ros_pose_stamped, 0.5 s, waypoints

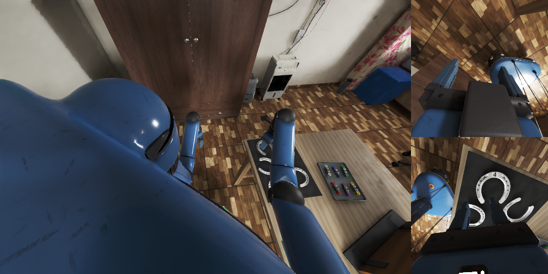R 594 104 867, 0 0 -100, 99 -13 0, 46. L 380 458 742, 0 0 -100, 0 -100 0, 94. Base. Camera 80 51 1520, 39 41 -83, 72 -69 0
right_pose: {position: {x: 0.5945, y: 0.1037, z: 0.8668}, orientation: {x: 0.751, y: 0.660, z: 0.003, w: 0.000}}
right_gripper: {position: 0.0457}
left_pose: {position: {x: 0.3798, y: 0.4581, z: 0.7417}, orientation: {x: -1.000, y: 0.000, z: 0.000, w: 0.000}}
left_gripper: {position: 0.0940}
base: {forward: 0.0000, left: 0.0000, turn_left: 0.000}

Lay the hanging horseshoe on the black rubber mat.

right_pose: {position: {x: 0.5945, y: 0.1038, z: 0.9038}, orientation: {x: 0.751, y: 0.660, z: 0.001, w: 0.000}}
right_gripper: {position: 0.0599}
left_pose: {position: {x: 0.3798, y: 0.4580, z: 0.7417}, orientation: {x: -1.000, y: 0.000, z: 0.000, w: 0.000}}
